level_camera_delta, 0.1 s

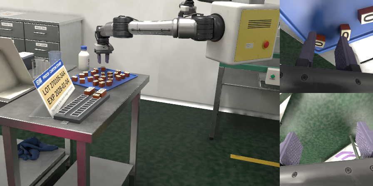R 318 272 2099, 0 100 0, 86 0 51, 94. L -197 494 1866, 0 100 0, -93 0 -37, 35. Base. Camera 572, 2 35 94, 100 -5 0

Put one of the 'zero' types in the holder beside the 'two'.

R500499500500500500500 L499516529501513501500 B500500500
